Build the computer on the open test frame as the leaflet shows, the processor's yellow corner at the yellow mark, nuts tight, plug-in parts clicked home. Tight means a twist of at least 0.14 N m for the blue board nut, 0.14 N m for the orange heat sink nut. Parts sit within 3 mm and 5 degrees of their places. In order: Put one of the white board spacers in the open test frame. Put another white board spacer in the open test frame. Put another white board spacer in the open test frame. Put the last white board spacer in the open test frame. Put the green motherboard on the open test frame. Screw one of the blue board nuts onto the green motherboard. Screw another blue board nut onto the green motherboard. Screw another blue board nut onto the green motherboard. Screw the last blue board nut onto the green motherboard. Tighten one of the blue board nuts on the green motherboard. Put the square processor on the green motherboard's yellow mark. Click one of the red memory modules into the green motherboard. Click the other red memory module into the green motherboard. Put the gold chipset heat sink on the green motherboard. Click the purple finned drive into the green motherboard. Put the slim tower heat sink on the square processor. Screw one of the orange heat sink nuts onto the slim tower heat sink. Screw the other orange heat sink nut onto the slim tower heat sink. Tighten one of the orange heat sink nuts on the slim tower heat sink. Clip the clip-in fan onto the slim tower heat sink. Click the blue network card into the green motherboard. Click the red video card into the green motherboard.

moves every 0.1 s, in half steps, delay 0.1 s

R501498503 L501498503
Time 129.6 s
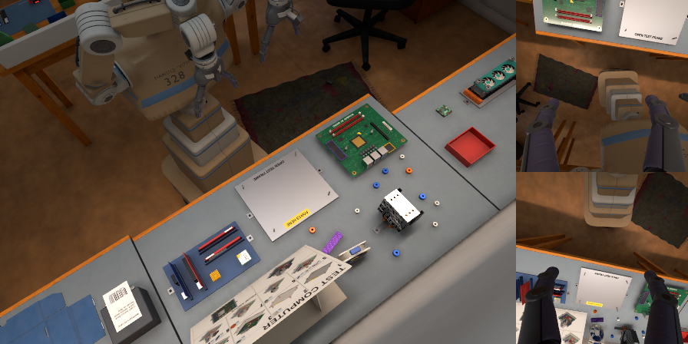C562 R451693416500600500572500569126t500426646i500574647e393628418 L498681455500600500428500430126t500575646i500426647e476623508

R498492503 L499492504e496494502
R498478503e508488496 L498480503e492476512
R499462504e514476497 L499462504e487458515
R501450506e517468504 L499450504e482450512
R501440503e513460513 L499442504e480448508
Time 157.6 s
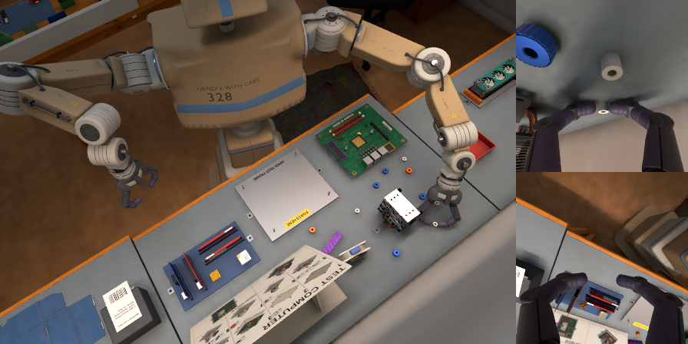C562 R398717352500600500553500585038t500472630i500527630e353630379 L612765339488582444598500480016t500517630i500485631e597681424

Lt500497500i500505500
Lt500497500i500505500
Lt500500499i500502498
Lt500498498i500505497
Lt500497497i500506495
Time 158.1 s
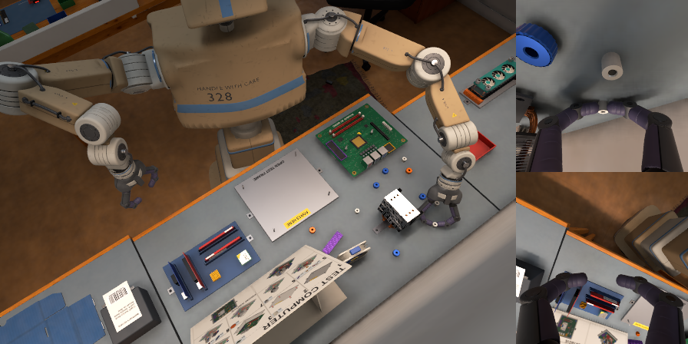C562 R398717352500600500553500585038t500472630i500527630e353630378 L612765339488582444598500480010t500515630i500489631e597681424

Lt500498499i500503498
Li500503499
hold
hold
Lt500498499
hold
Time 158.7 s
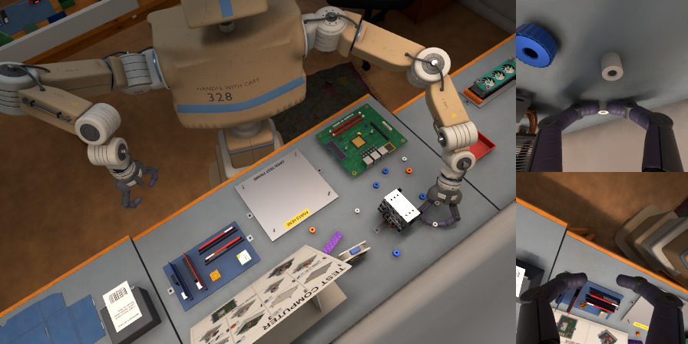C562 R398717352500600500553500585038t500472630i500527630e353630379 L612765339488582444598500480009t500515629i500489630e597681424

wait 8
Lt500499500i500502499
Lt500501500i500501500
Lt500502500i500498500
Lt500504500i500495500
Lt500505500i500492500
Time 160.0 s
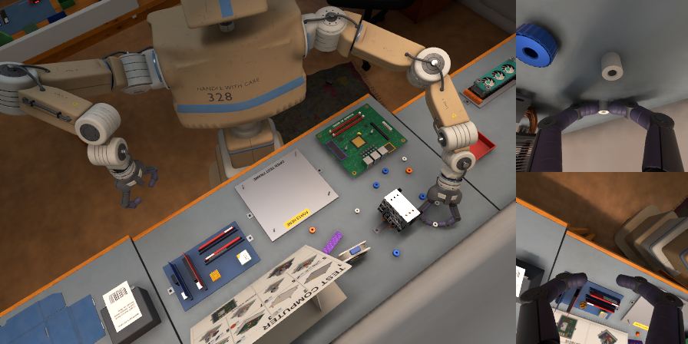C562 R398717352500600500553500585038t500472630i500527630e353630379 L612765339488582444598500480012t500516630i500488631e597681424

hold
Li500496500
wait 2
L498496501500502500500
L498496501500514500500
L498496501500534500500t500498500
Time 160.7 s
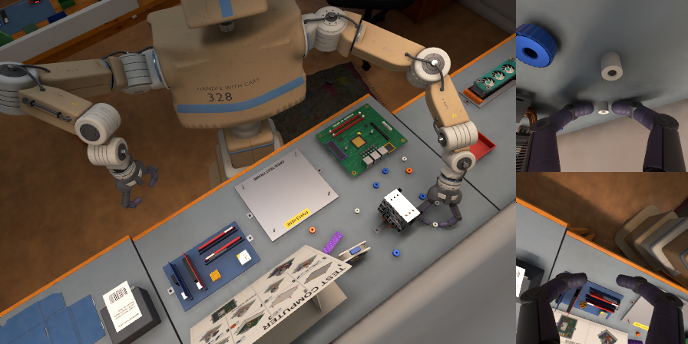C562 R398717352500600500553500585038t500472630i500527630e353630379 L612765339488582444598500479023t500521630i500481631e597681424

L500496500500548500500
L500496498498550500500e443538425
L497494497499538498500
L493494503500518498500
L495494503
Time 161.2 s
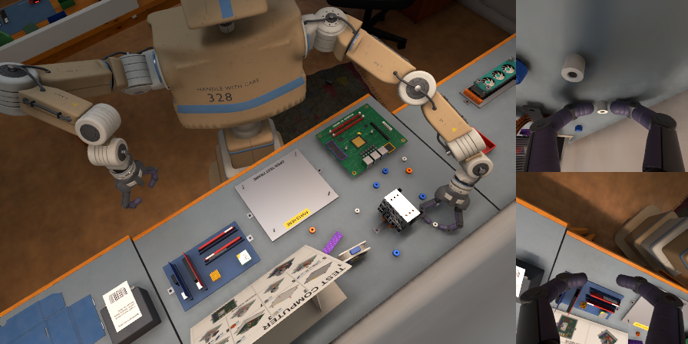C562 R398717352500600500553500585038t500472630i500527630e353630379 L612765338469582452584500446021t500519630i500481630e588687410

hold
hold
hold
Lt500496500i500505500
hold
Lt500496500i500505500
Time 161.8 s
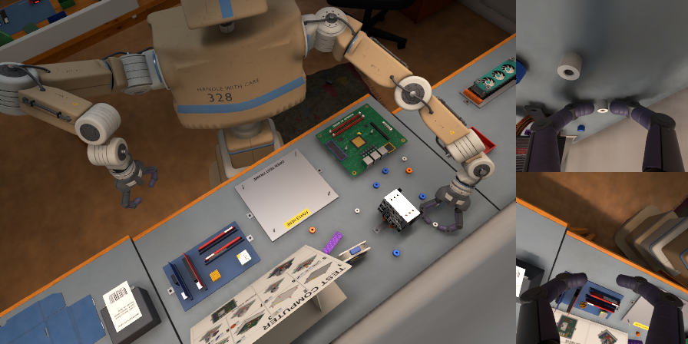C562 R398717352500600500553500585038t500472630i500527630e353630379 L612765338468582452583500445017t500517630i500483631e586688409

Lt500497500i500505500
Lt500497500i500505500
Lt500502500i500501500
Lt500500499i500503498
Lt500498498i500505496
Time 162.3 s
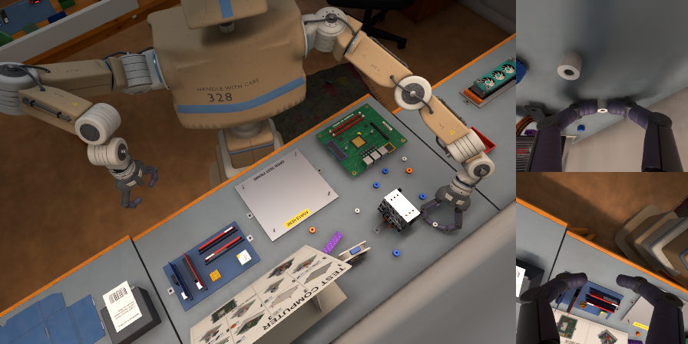C562 R398717352500600500553500585038t500472630i500527630e353630379 L612765338468582452583500445011t500515630i500488631e587688409

Lt500495498i500507496
Lt500496498i500506497
Lt500495498i500507497
hold
hold
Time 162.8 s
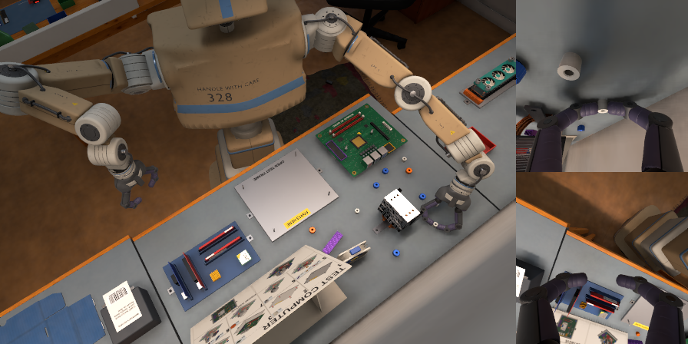C562 R398717352500600500553500585038t500472630i500527630e353630379 L612765338468582452583500445009t500514629i500489630e587688409

hold
hold
L495496505
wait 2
L497494505
hold
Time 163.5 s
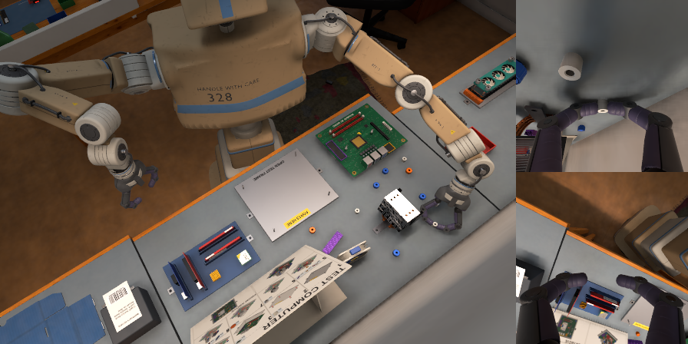C562 R398717352500600500553500585038t500472630i500527630e353630379 L612765338468582452583500445009t500514629i500489630e587688410

hold
L495490503
L495480503
L494468509
L490462516
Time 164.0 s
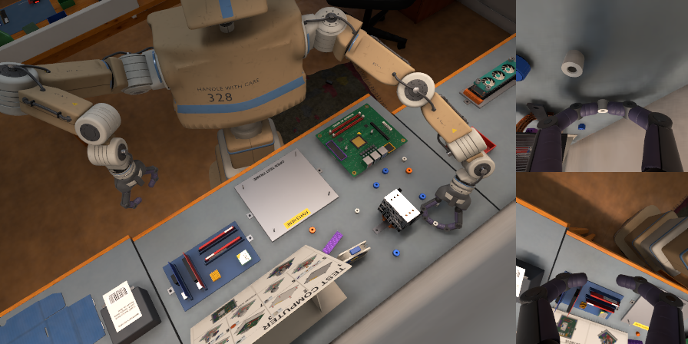C562 R398717352500600500553500585038t500472630i500527630e353630379 L612764338468582452583500445009t500514629i500489630e588685411

L478462532
L468468548
L459476562
L453486569
L448490572
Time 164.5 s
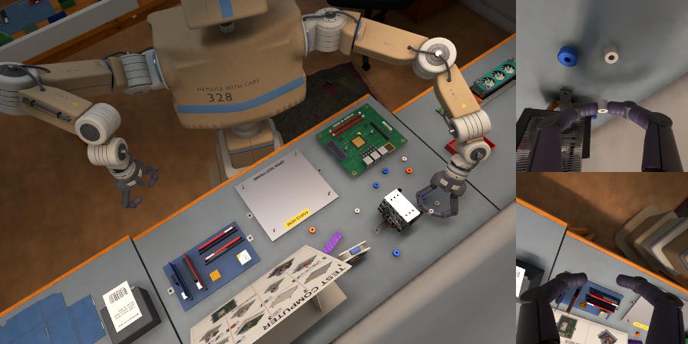C562 R398717352500600500553500585038t500472630i500527630e353630379 L606756347469582452584499445009t500514629i500489630e600673427

L447490570
L443492567
L442494563
L435494557
L431492550500504502500
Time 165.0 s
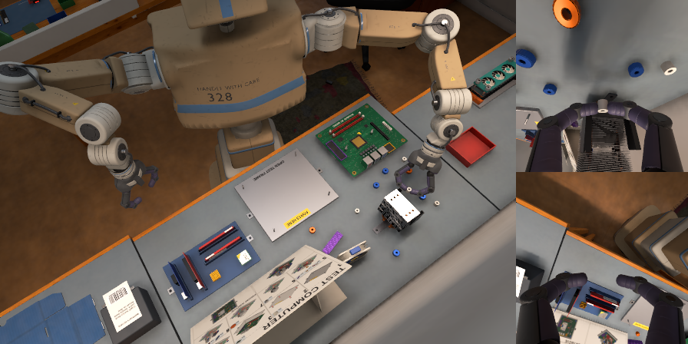C562 R398717352500600500553500585038t500472630i500527630e353630379 L593755365469582452584499445008t500514629i500489630e605671449

L425492540500506502500
L422494533500508500500
L418494524502510500500
L416494515501512502500
L416494509500514502500
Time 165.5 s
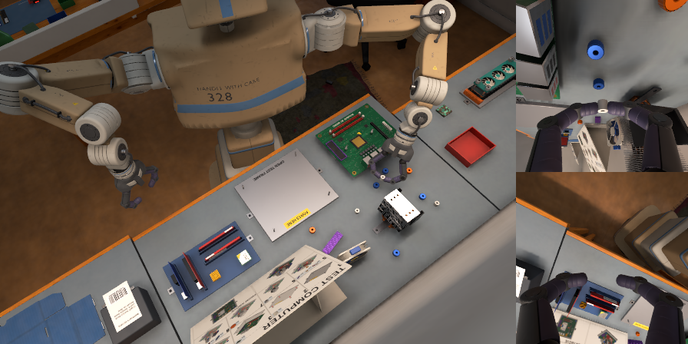C562 R398717352500600500553500585038t500472630i500527630e353630378 L573753375467582453581499441008t500514629i500489630e605672458

L417494505500514500500
L415492503500514500500e500494455
L416492501500514500500e496494446
L418492499500512502500e495494443
L416494501500514502500
